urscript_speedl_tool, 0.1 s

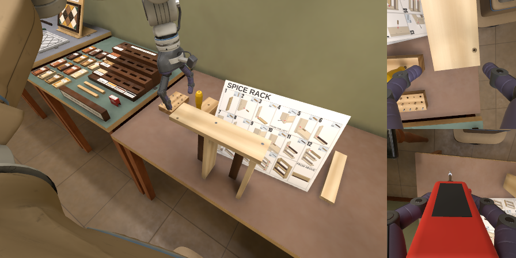R 384 254 57, 0 100 -1, -86 0 52, 34, tips 0 -27 145, 0 24 146. L -42 359 454, 14 98 -10, -63 1 -78, 79, tips 0 49 146, 0 -47 147. Base. Camera 674, 0 74 67, 100 0 0

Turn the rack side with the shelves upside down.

speedl(in_tool([0.003, -0.005, 0.000, 0.00, 0.00, 0.00]), a=5) # right
rq_move(216) # right
set_thumb([0.000, 0.000, 0.000]) # right
set_index([0.000, 0.000, 0.000]) # right
speedl(in_tool([0.149, -0.021, 0.001, -0.02, -0.36, 0.37]), a=5) # left
rq_move(93) # left
set_thumb([0.000, 0.000, 0.000]) # left
set_index([0.000, 0.000, 0.000]) # left
set_base([0.000, 0.000, 0.00])
